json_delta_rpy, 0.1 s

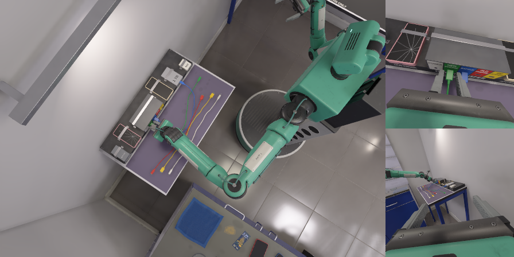R 440 -225 1055, 40 92 -7, 92 -40 -2, 110. L 569 681 912, 72 11 -69, 15 -99 0, 28. Base. Camera 244 712 2238, 11 -12 -99, -75 -66 -1

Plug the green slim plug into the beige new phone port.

{"left": {"position": {"x": -5.5, "y": -4.6, "z": 8.8}, "rotation": {"roll": 0.0, "pitch": 0.0, "yaw": -1.0}}}
